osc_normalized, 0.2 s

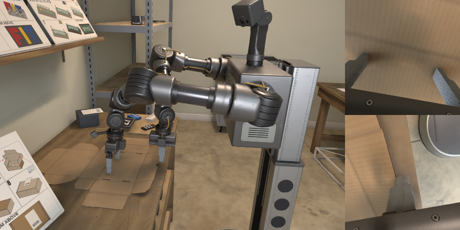R 397 34 850, 4 1 -100, -100 2 -4, 0. L 600 73 835, 9 0 -100, -2 -100 0, 110. Base. Camera 290 1073 1437, 6 -94 -35, -100 -7 3

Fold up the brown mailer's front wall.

[0.024, 0.000, 0.057, -0.010, -0.112, -0.003, 1.00, 0.000, 0.000, 0.000, 0.000, 0.000, 0.000, -1.00, 0.000, 0.000, 0.000]
